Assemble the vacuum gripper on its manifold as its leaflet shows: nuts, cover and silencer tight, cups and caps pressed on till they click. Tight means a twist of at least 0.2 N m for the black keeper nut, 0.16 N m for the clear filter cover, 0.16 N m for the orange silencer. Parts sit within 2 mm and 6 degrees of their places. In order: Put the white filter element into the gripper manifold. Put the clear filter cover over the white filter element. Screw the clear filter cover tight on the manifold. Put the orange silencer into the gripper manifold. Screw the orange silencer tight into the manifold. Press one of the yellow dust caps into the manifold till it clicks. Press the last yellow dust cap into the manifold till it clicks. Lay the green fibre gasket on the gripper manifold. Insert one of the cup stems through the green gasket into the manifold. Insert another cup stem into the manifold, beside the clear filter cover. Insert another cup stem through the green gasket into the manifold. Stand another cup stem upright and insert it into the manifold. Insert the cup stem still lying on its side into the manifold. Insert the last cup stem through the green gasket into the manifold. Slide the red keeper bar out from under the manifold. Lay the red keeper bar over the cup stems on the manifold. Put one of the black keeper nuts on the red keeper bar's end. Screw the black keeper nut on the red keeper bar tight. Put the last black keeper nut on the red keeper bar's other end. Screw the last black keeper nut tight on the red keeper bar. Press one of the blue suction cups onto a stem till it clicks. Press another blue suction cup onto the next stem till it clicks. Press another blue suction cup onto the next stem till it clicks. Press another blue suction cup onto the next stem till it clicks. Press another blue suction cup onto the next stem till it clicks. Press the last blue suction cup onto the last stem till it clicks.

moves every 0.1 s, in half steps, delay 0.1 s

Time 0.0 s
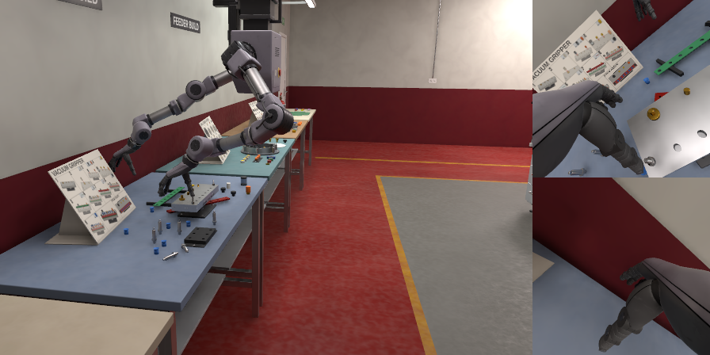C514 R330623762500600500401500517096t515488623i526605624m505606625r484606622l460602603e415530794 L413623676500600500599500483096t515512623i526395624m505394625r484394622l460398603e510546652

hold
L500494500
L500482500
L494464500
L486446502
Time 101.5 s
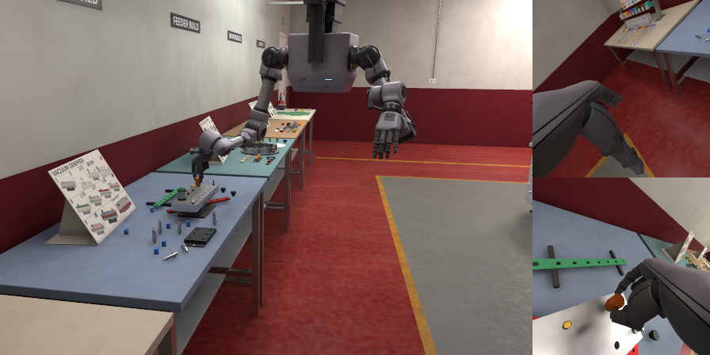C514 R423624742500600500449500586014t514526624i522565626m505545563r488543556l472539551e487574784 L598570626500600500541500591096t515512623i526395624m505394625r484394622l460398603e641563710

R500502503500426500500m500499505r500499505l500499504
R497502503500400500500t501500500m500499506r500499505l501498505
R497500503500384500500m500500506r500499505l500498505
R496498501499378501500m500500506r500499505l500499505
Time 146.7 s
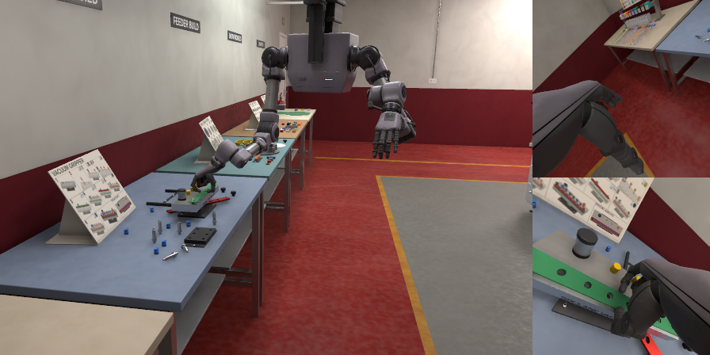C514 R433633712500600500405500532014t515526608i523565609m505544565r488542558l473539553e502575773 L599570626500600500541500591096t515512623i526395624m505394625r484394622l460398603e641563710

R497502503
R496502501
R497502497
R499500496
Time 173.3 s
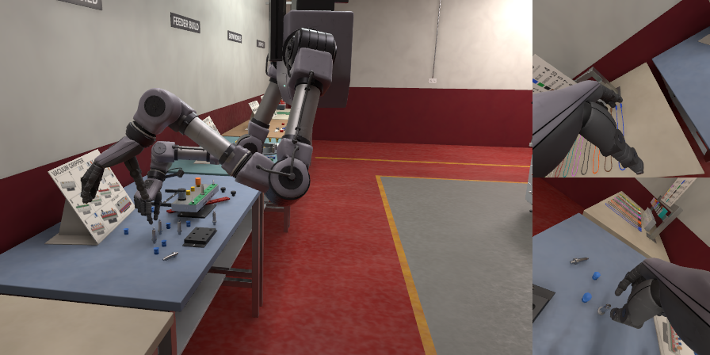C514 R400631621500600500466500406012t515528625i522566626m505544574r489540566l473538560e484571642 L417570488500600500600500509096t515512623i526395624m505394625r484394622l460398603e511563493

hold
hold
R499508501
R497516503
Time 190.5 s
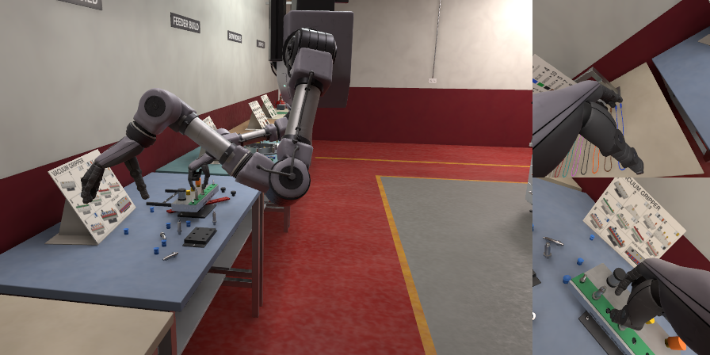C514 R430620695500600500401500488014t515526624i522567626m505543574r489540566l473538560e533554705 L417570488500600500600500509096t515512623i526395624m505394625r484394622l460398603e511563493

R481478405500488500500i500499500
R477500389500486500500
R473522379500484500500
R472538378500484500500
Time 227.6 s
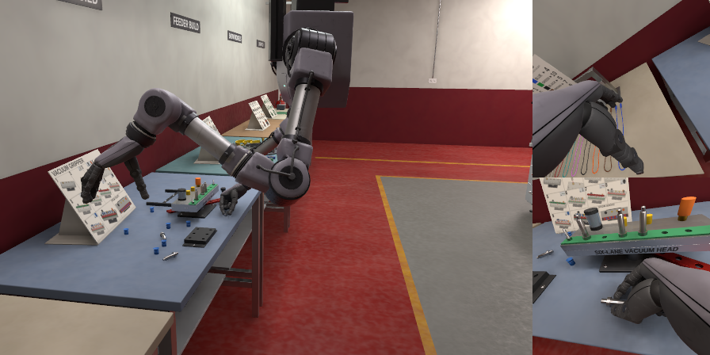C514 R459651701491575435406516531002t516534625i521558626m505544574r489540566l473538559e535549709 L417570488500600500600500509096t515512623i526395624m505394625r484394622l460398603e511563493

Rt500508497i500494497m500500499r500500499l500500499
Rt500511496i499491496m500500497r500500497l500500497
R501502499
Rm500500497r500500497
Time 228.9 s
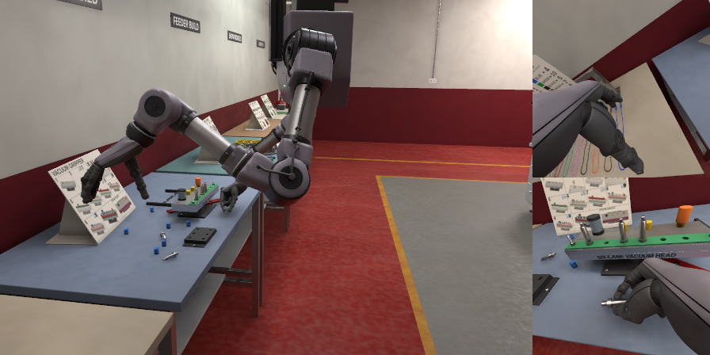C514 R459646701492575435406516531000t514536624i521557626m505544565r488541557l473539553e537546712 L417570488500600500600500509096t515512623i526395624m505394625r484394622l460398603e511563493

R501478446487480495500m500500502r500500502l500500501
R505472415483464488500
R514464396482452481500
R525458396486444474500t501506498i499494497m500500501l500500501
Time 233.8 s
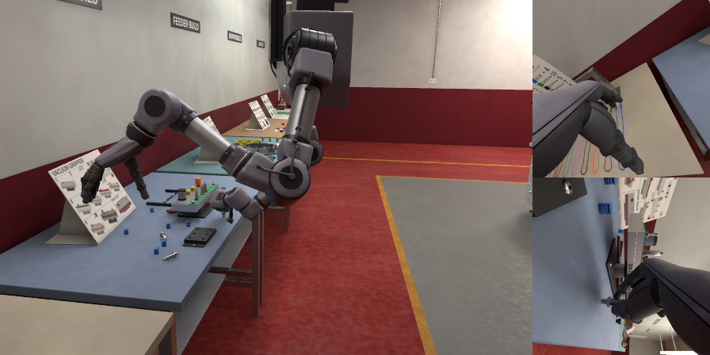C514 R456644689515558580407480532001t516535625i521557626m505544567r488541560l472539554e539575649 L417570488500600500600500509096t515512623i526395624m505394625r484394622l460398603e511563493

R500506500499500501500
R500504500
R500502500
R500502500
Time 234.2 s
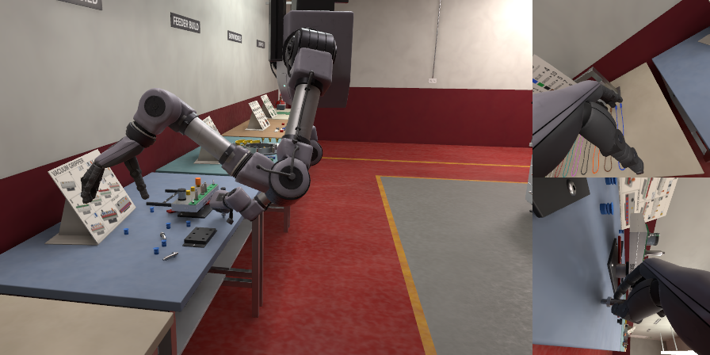C514 R456645689515558580407480532001t516535625i521557626m505544567r488541560l472539554e538575650 L417570488500600500600500509096t515512623i526395624m505394625r484394622l460398603e511563493

R500504500
hold
R500504500
R500500500
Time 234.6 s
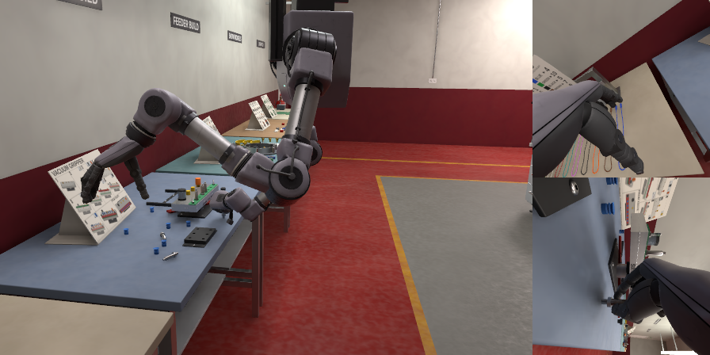C514 R456645689515558580407480532001t515535625i521557625m505544567r488541560l472539554e538575650 L417570488500600500600500509096t515512623i526395624m505394625r484394622l460398603e511563493

hold
hold
hold
hold
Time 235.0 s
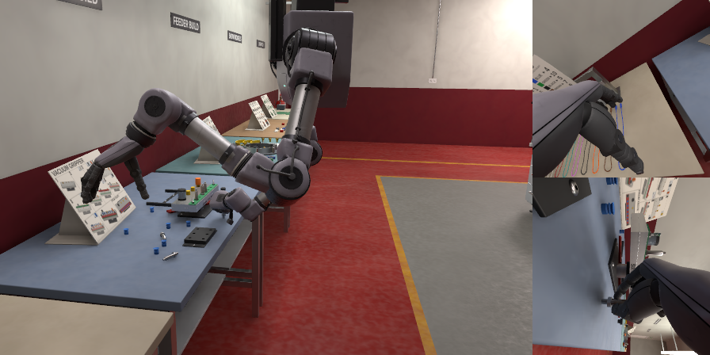C514 R456645689515558580407480532001t515535625i521557625m505544567r488541560l472539554e538575650 L417570488500600500600500509096t515512623i526395624m505394625r484394622l460398603e511563493

hold
Rt501503499i500498499
Rt499500500i500499500
Rt500499500i500501500
Rt500499500
Rt500499500i500501500
Rt500498500i500501500
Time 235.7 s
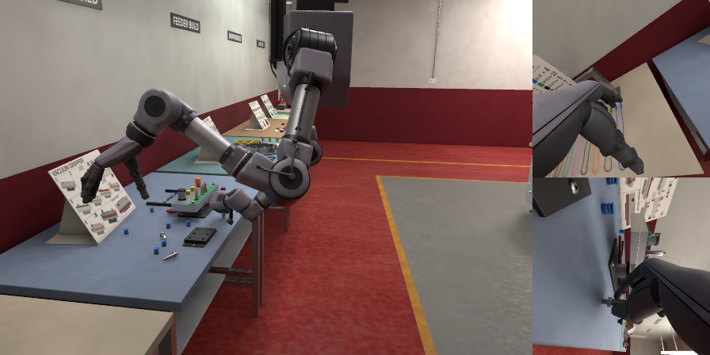C514 R456645689515558580407480532003t515534625i521558626m505544567r488541560l472539554e538575650 L417570488500600500600500509096t515512623i526395624m505394625r484394622l460398603e511563493

Rt500495500i500505500
Rt500492500i501508500m500499503r500499503l500499503
Rm500499505r500499504l500499504
Rm500500505r500499504l500499504
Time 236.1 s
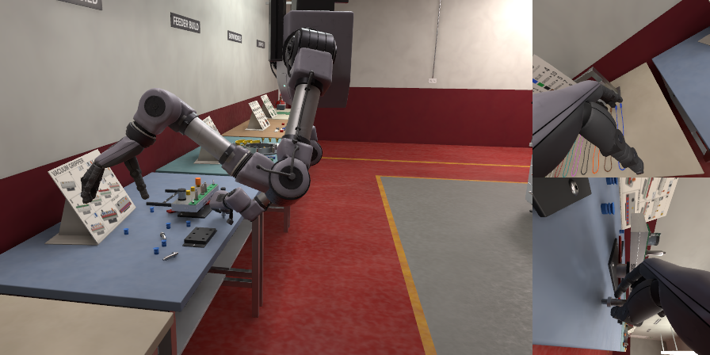C514 R456645689515558580407480532009t515529625i522563626m505544568r489541561l473539555e538575650 L417570488500600500600500509096t515512623i526395624m505394625r484394622l460398603e511563493

Rm500500504r500500503l500499503
Rr500500502
hold
hold
Rt500501500
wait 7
R500496497
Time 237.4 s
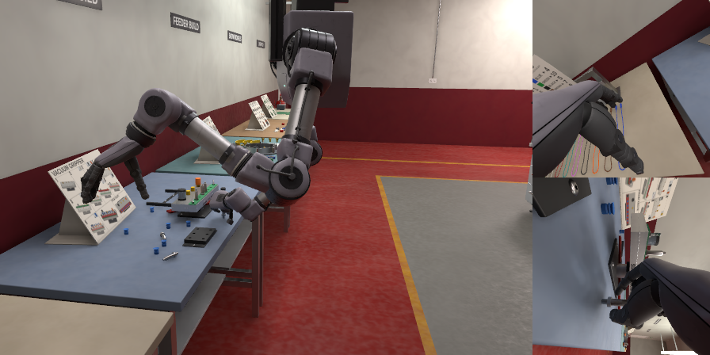C514 R456645689515558580407480532014t515526625i522567626m505543574r489540566l473538559e538575650 L417570488500600500600500509096t515512623i526395624m505394625r484394622l460398603e511563493

R500492497
R499486493
R499478490
R499476490
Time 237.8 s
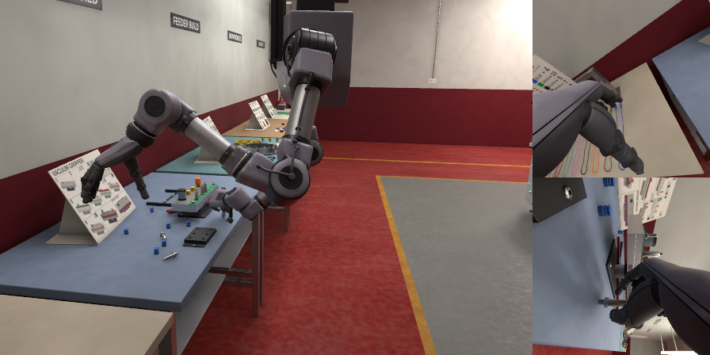C514 R456643688515558580407480532014t515526625i522567626m505543574r489540566l473538559e539575649 L417570488500600500600500509096t515512623i526395624m505394625r484394622l460398603e511563493

R499480493
R500486497497500500500t500501500i500499500
R500490500492498500500
R501490504480494502500
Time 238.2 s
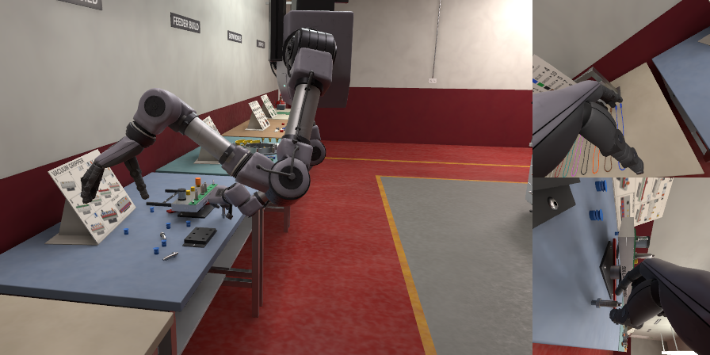C514 R456639687515560579407481532014t515526625i522566626m505543574r489540566l473538559e541574648 L417570488500600500600500509096t515512623i526395624m505394625r484394622l460398603e511563493

R503488509470488504500
R504482513459486503500
R504480513453484503500
R501480513452486504500
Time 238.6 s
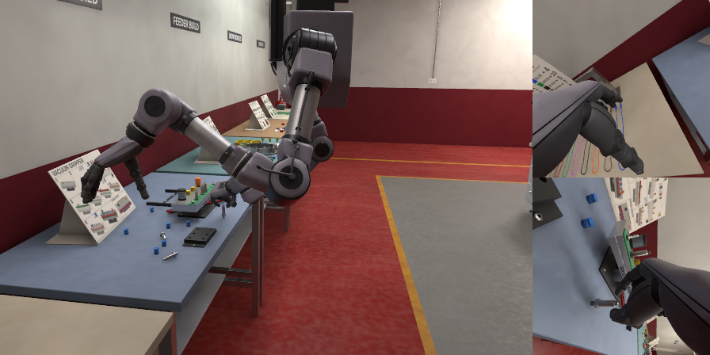C514 R456638688509574566406485529013t515527625i522566626m505543574r489540566l473538559e548571652 L417570488500600500600500509096t515512623i526395624m505394625r484394622l460398603e511563493

R502482514452486504500
R501482516452488502500
R501482516452488502500
R501484513452490502500
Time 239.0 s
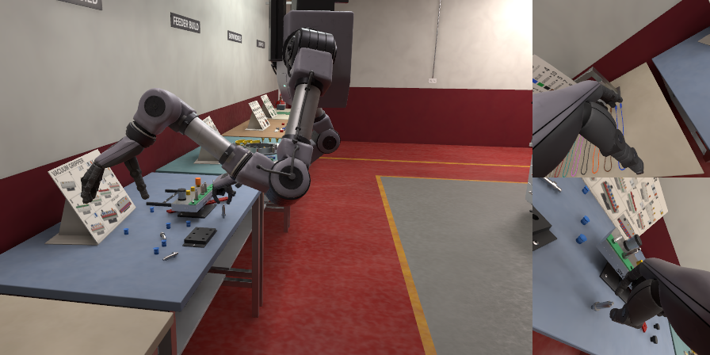C514 R456634690501594534403493523013t515527625i522566626m505543574r489540566l473538559e556566667 L417570488500600500600500509096t515512623i526395624m505394625r484394622l460398603e511563493

R503488511453490500500
R501490510460492499500
R500492508470496498500
R500496503484498498500
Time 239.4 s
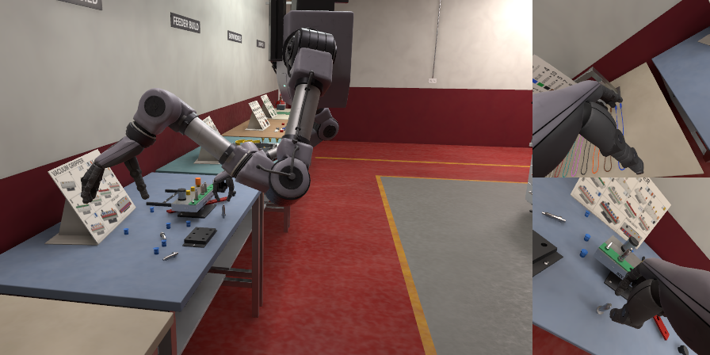C514 R456632691499600507402498518013t515527625i522566626m505543574r489540566l473538559e557556688 L417570488500600500600500509096t515512623i526395624m505394625r484394622l460398603e511563493

R500498500
hold
hold
hold
R500508500
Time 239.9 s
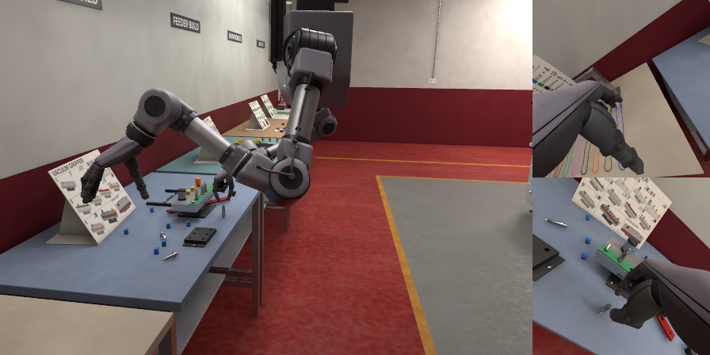C514 R456631691500600500401500517013t515527625i522566626m505543574r489540566l473538559e556554693 L417570488500600500600500509096t515512623i526395624m505394625r484394622l460398603e511563493

R499518501
R499530501
R500540500
R500546500
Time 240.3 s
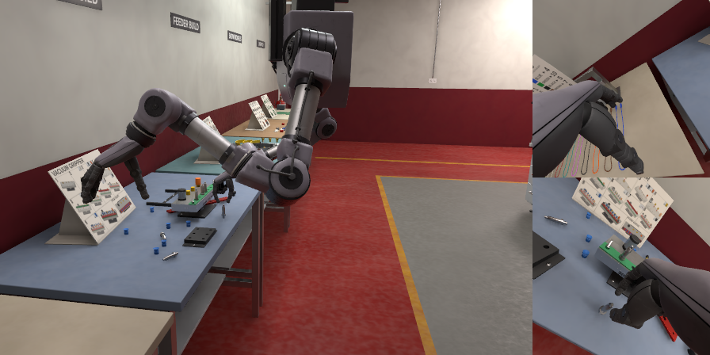C514 R456634691500600500401500517013t515527625i522566626m505543574r489540566l473538559e555556691 L417570488500600500600500509096t515512623i526395624m505394625r484394622l460398603e511563493

R500544500t500503500i500498500
R500536500t500506500i499495500
R501524501t500506500
Rt500506500i499494500
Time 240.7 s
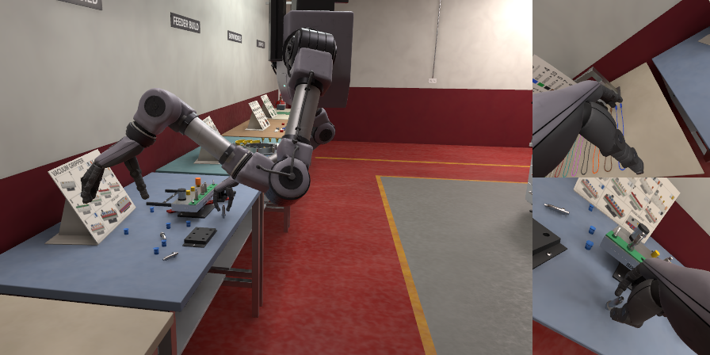C514 R456644691500600500401500517009t515529625i522564626m505543574r489540566l473538559e553560685 L417570488500600500600500509096t515512623i526395624m505394625r484394622l460398603e511563493

R500502500t500506500i499494500
Rt500506500i500494500
Rt500503499i500497499
Rt501506498i500494498
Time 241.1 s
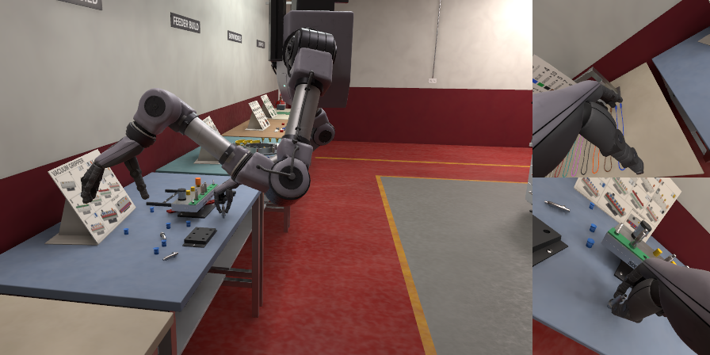C514 R456645691500600500401500517001t515535625i521558626m505543574r489540566l473538559e553561684 L417570488500600500600500509096t515512623i526395624m505394625r484394622l460398603e511563493

Rt501510496i499490496m500500497r500500497l500500497
R499500501
R496492501t502510497m500500497r500500497
R491482503499498499500i499490496m500500497r500500497l500500498
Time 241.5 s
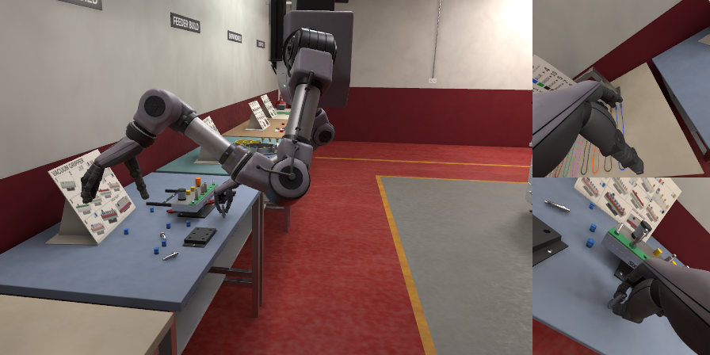C514 R456645691500600500401500517000t514537624i521557626m505543572r489540563l473538557e553561684 L417570488500600500600500509096t515512623i526395624m505394625r484394622l460398603e511563493

R480462505499496499500m500500497l500500498
R464444509499492501500m500500497r500500497l500500498
R449428513500488500500
R436422517500486500500i499491497m500500497r500501497l500501498
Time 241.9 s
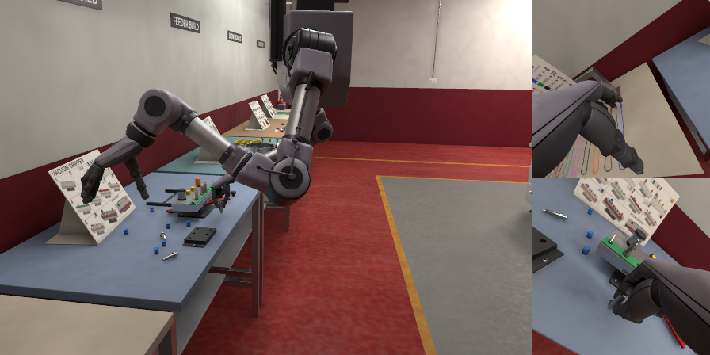C514 R452638692500600500401500514000t514536624i521557625m505543568r489540560l473538555e551558690 L417570488500600500600500509096t515512623i526395624m505394625r484394622l460398603e511563493

R426424518500486500500
R427438517500486500500
R436462514500488500500t503510497m500501498r500501498l500501498
R450486512500492500500
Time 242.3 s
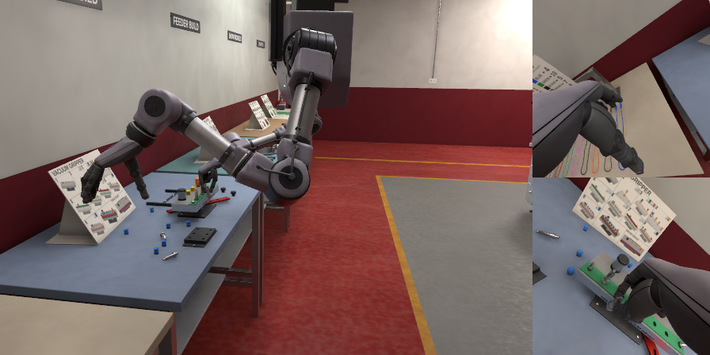C514 R438623696500600500400500504000t514537624i521557626m505543565r488541558l473538553e541553703 L417570488500600500600500509096t515512623i526395624m505394625r484394622l460398603e511563493

R469502508500496500500
R484510504500498500500
hold
hold
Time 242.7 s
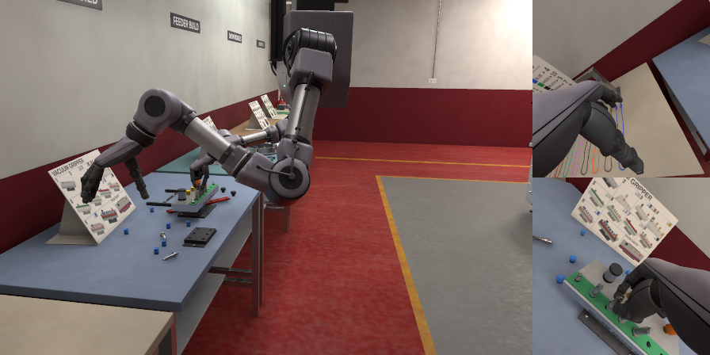C514 R431622697500600500400500500000t514537624i521557626m505544564r488542556l472539551e534555704 L417570488500600500600500509096t515512623i526395624m505394625r484394622l460398603e511563493

hold
Rt504509497m500501499r500501500l500501500
hold
hold
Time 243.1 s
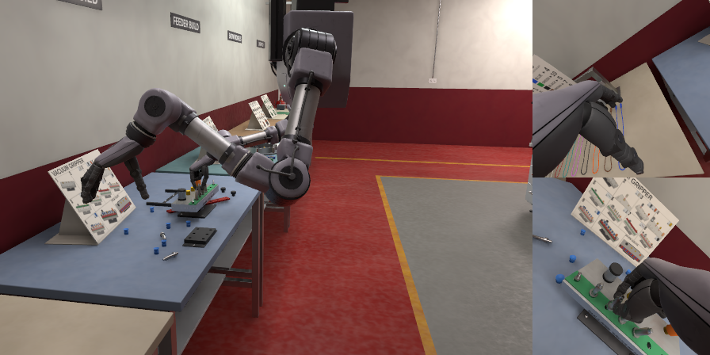C514 R431623698500600500400500500000t514537624i521557626m505544564r488542556l472539551e534555703 L417570488500600500600500509096t515512623i526395624m505394625r484394622l460398603e511563493

hold
hold
hold
hold
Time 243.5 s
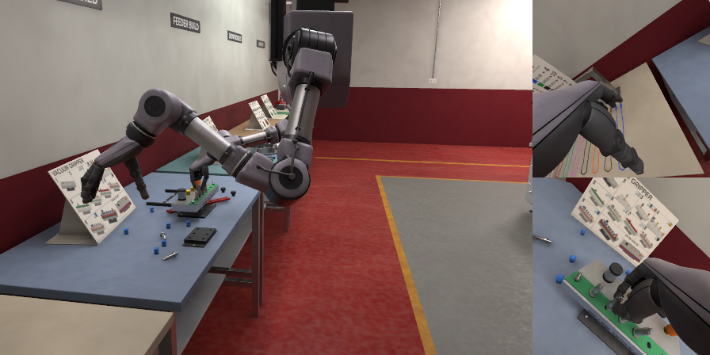C514 R431623698500600500400500500000t515536624i521557626m505545563r488543556l472540551e534555703 L417570488500600500600500509096t515512623i526395624m505394625r484394622l460398603e511563493

hold
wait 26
Rt502509498i499489496
hold
hold
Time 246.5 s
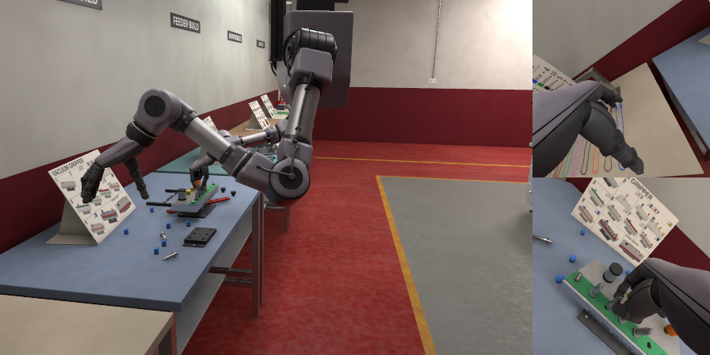C514 R431623698500600500400500500000t515536624i521557626m505545563r488543556l472540551e534555703 L417570488500600500600500509096t515512623i526395624m505394625r484394622l460398603e511563493

hold
hold
hold
hold
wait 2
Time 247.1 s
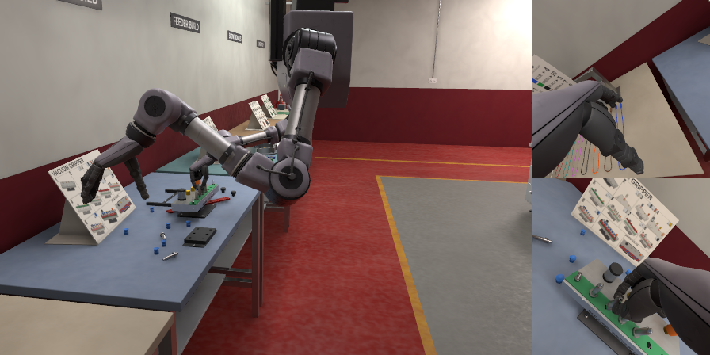C514 R431622698500600500400500500000t515536625i521557626m505545563r488543556l472540551e534555703 L417570488500600500600500509096t515512623i526395624m505394625r484394622l460398603e511563493

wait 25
Rt503510497i499490496
hold
hold
hold
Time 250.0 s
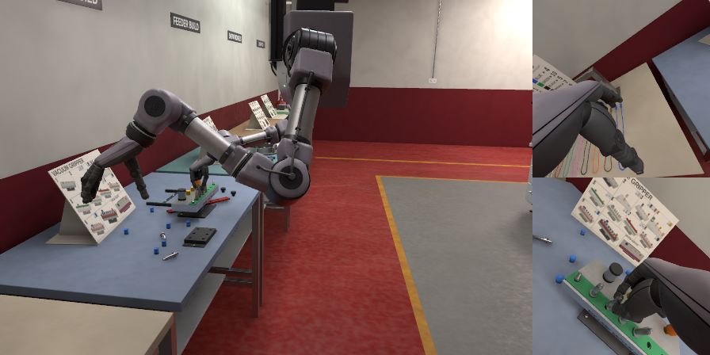C514 R431623698500600500400500500000t515536625i521557626m505545563r488543556l472540551e534555703 L417570488500600500600500509096t515512623i526395624m505394625r484394622l460398603e511563493

hold
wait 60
R499498499
R499496499
R499496496t504510497i499491497
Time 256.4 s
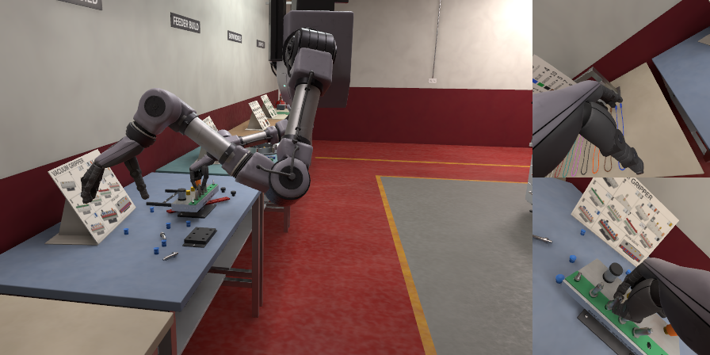C514 R431622697500600500400500500000t515536625i521557626m505545563r488543556l472540551e534555703 L417570488500600500600500509096t515512623i526395624m505394625r484394622l460398603e511563493

R500502497
R499508499
R500510500
R500510500
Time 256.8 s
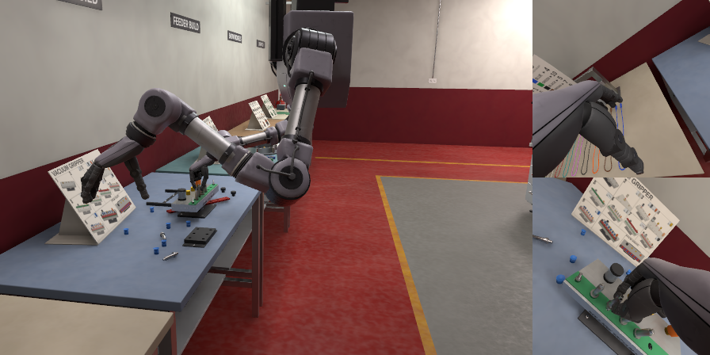C514 R430623697500600500400500500000t516536625i521557626m505545563r488543556l472540551e534556702 L417570488500600500600500509096t515512623i526395624m505394625r484394622l460398603e511563493

R501512501
R500512503
R500510503
hold
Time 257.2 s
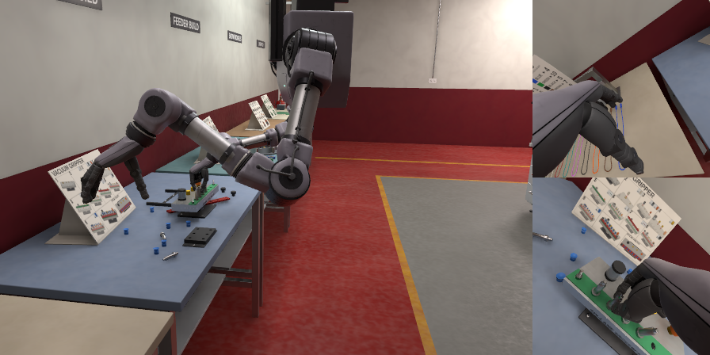C514 R430625697500600500400500500000t516536625i521557626m505545563r488543556l472540551e534557701 L417570488500600500600500509096t515512623i526395624m505394625r484394622l460398603e511563493

hold
R501500499
Rt501510497
hold
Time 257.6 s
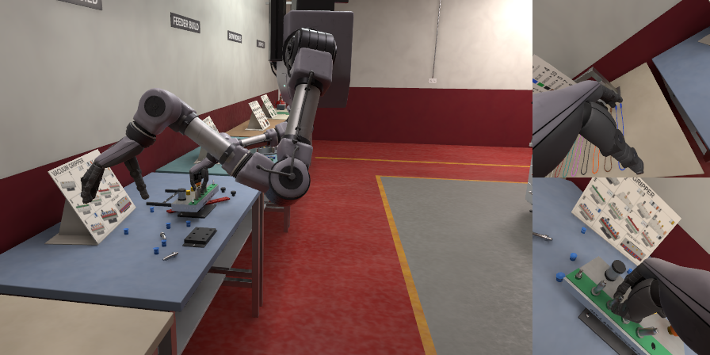C514 R431625697500600500400500500000t516536625i521557626m505545563r488543556l472540551e534557701 L417570488500600500600500509096t515512623i526395624m505394625r484394622l460398603e511563493

hold
hold
hold
hold
hold
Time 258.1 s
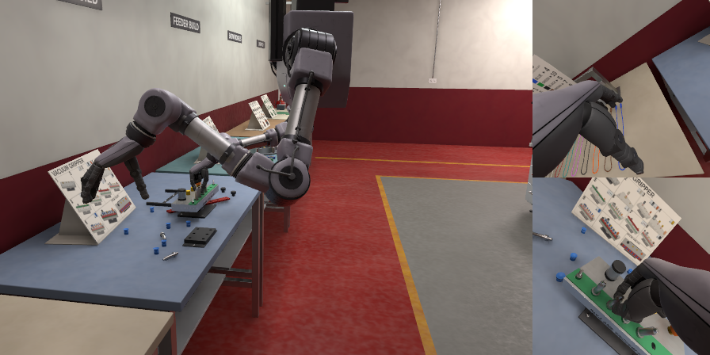C514 R431625697500600500400500500000t515536625i521557626m505545563r488543556l472540551e534557701 L417570488500600500600500509096t515512623i526395624m505394625r484394622l460398603e511563493

hold
hold
hold
hold
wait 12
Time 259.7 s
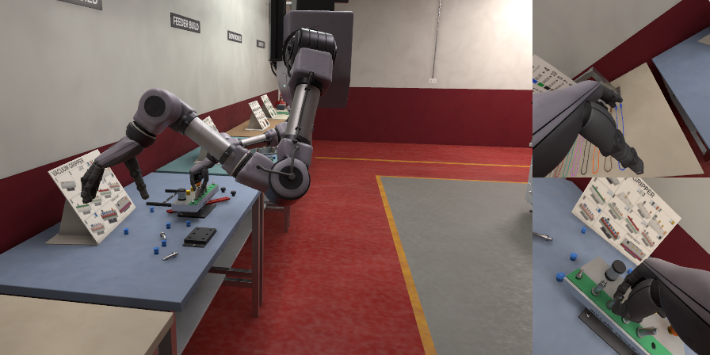C514 R431625697500600500400500500000t515536625i521557626m505545563r488543556l472540551e534557701 L417570488500600500600500509096t515512623i526395624m505394625r484394622l460398603e511563493

R500500500500498500500t501505498i500495498
R500500500500496500500t501500500i500499500
R500500500500494500500t500499500i500501500
R500500500500494500500i500501500
R500500500500496500500t500499500i500501500
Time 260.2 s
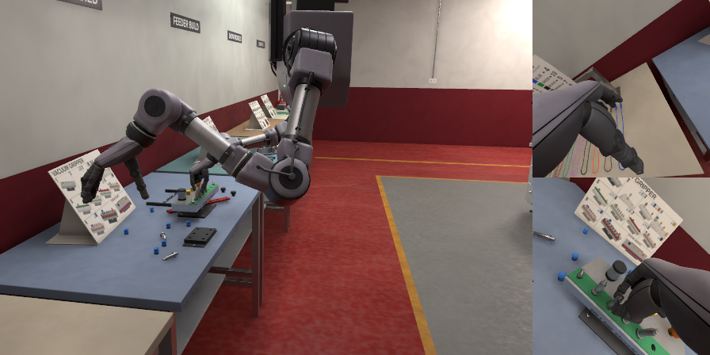C514 R431625697500600500400500497003t515534625i521559626m505545563r488543556l472540551e534557701 L417570488500600500600500509096t515512623i526395624m505394625r484394622l460398603e511563493

R500500500500496500500i500501500
R499500499500494500500t500495500i500505500m500500501
Rm500499505r500498505l500499504
R499492501m500500506r500497506
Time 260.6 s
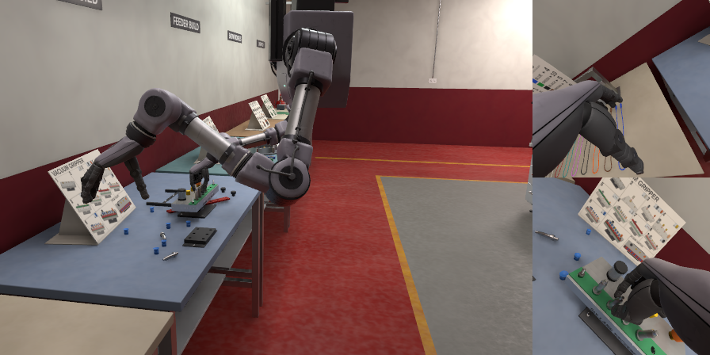C514 R430625697500600500400500493007t515532625i522561626m505545563r488543556l472540551e533556702 L417570488500600500600500509096t515512623i526395624m505394625r484394622l460398603e511563493

R500484500m500500506r500497507l500499504
R500470500m500500505r500499505l500499504
R500460500i500499500m500499504r500500504l500499504
R500452503t500498500i500502500m500499504l500499503
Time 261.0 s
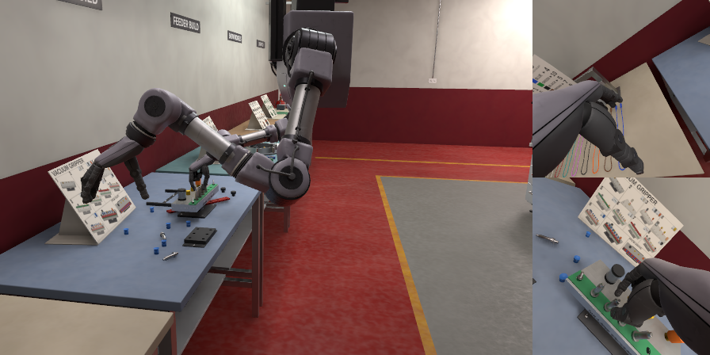C514 R430621697500600500400500493010t515529625i522564626m505545571r489540564l473538557e533554705 L417570488500600500600500509096t515512623i526395624m505394625r484394622l460398603e511563493

R501454501
R500462500
R499476499
hold
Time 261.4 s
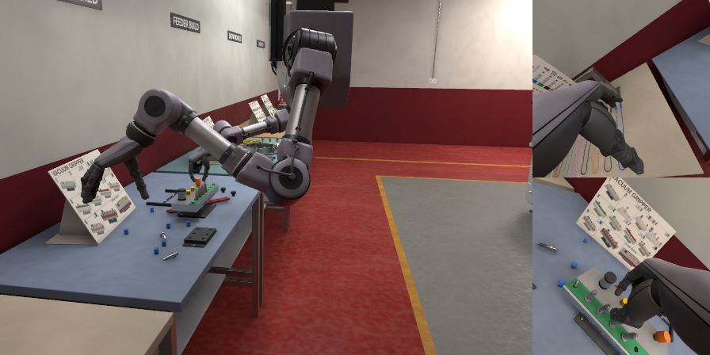C514 R430612697500600500400500493012t515528625i522566626m505544574r489540566l473538559e533546713 L417570488500600500600500509096t515512623i526395624m505394625r484394622l460398603e511563493

R500496500
hold
hold
hold
B500500505
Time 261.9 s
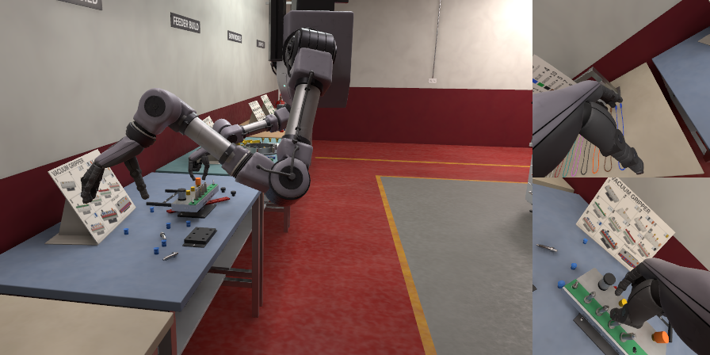C514 R430612697500600500400500493013t515527625i522566626m505544574r489540566l473538559e533544714 L417570488500600500600500509096t515512623i526395624m505394625r484394622l460398603e511563493

B500500514
B501500525
B501501535
B502501546
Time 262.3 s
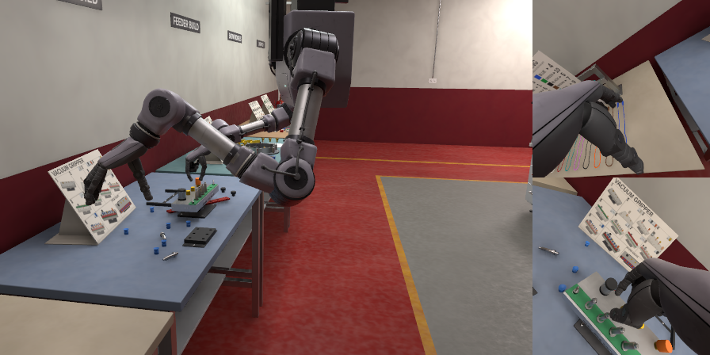C514 R427612694500600500401500490013t515527625i522566626m505544574r489540566l473538559e528544714 L421570484500600500599500513096t515512623i526395624m505394625r484394622l460398603e515563492

B502501554
B502501562
R500500500 B502501569
B502501576
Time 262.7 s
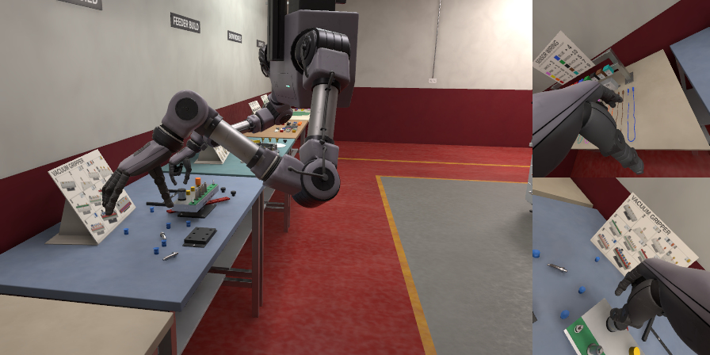C514 R412612677500600500403500475013t515527625i522566626m505544574r489540566l473538559e510544712 L437570469500600500596500527096t515512623i526395624m505394625r484394622l460398603e529563490

B502501579
B502501583
B503501585
B503501585
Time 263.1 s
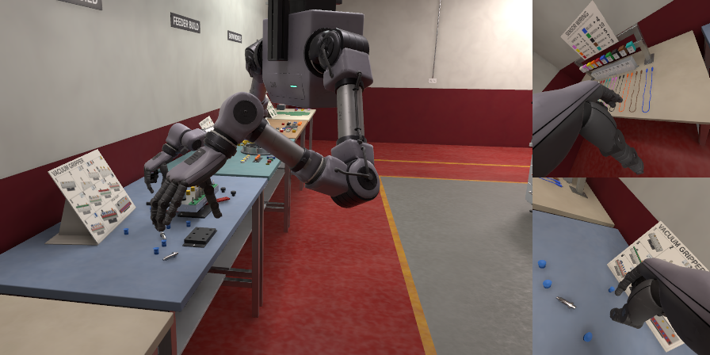C514 R398612651500600500410500457013t515527625i522566626m505544574r489540566l473538559e483545703 L463570452500600500589500545096t515512623i526395624m505394625r484394622l460398603e552563491

B503501585
B502502581
B502502579
B502501573
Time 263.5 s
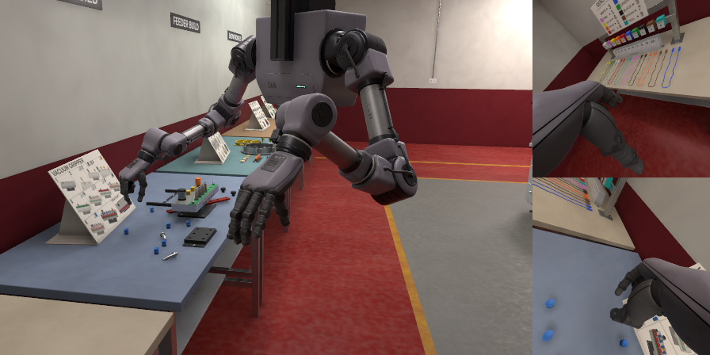C514 R386612612500600500425500434013t515527625i522566626m505544574r489540566l473538559e457545687 L502570438500600500574500568096t515512623i526395624m505394625r484394622l460398603e575563498

B502501566
B502501560
B502501551
B501500543
